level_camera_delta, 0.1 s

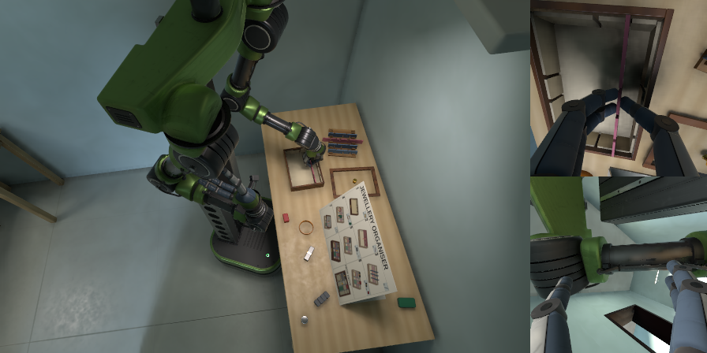R -175 763 405, -70 -64 32, -58 77 27, 126, tips 0 -75 146, 12 74 147, -12 74 147. L 169 1335 773, -11 99 -1, 98 11 15, 0, tips 0 9 145, 12 -8 146, -12 -8 146. Base. Camera 2184, -4 88 47, 100 4 0

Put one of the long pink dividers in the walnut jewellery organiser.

R500500500 L501501500500500500505t500503500i500497500m500497500 B500500500
